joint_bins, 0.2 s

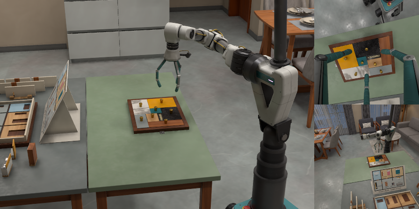R joints 107 107 -72 141 108 -109 8, 305 -479 174, 2 -2 -100, 88 47 1, 101, tips 0 -57 200, 49 28 200, -49 28 200. Torso joints 267. Base. Camera 1388 1398 1121, -42 -79 -44, -88 47 -1

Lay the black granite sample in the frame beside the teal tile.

118 127 141 126 132 128 128 190 128 119 128 136 133 128 120 133 128 128 128 128 128
